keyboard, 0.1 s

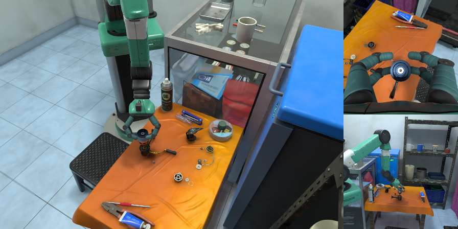R -107 668 511, 0 74 -67, -100 0 -1, 27, tips 18 -22 131, 18 22 131, -18 25 131, -18 -25 131. Camera 792, 0 72 69, 100 0 0

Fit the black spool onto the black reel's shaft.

> d1 f6 q4
